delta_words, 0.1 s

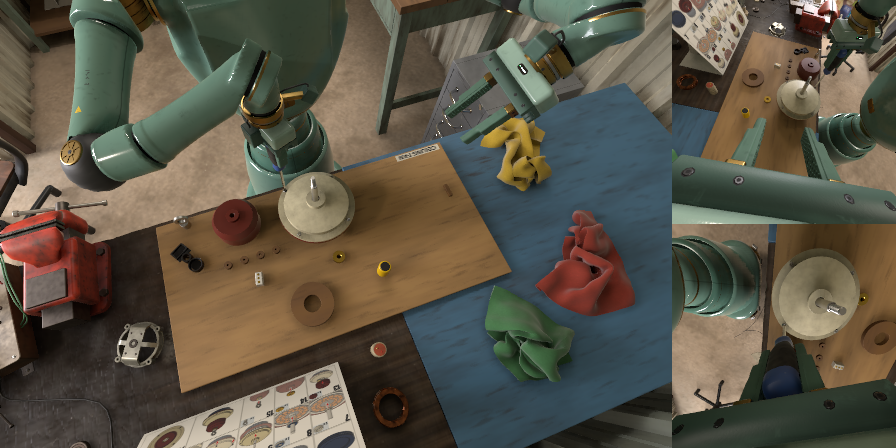R -121 580 390, 0 100 -1, 63 0 -77, 29. L 207 441 359, -67 70 -23, -33 0 95, 45. Base. Camera 801, 0 93 38, 100 0 0

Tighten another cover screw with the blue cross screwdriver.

R down 6 away 1 cw 2 close 10 L right 0
